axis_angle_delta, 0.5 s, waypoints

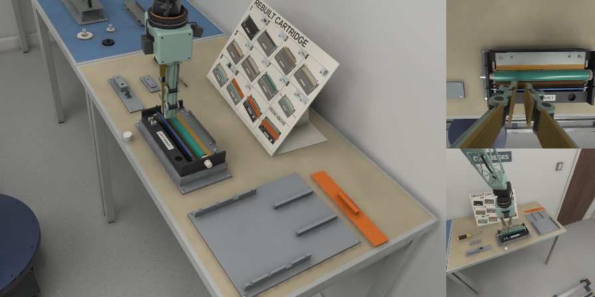R 606 -361 110, 1 -2 -100, -15 -99 2, 14. Base. Camera 197 -1220 818, 43 62 -66, 86 -50 8

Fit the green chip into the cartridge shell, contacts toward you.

position: -0.6 10.8 0.0; rotation: 0.01 0.01 1.00 45.7; gripper: 1.5
base: 0.0 0.0 0.0
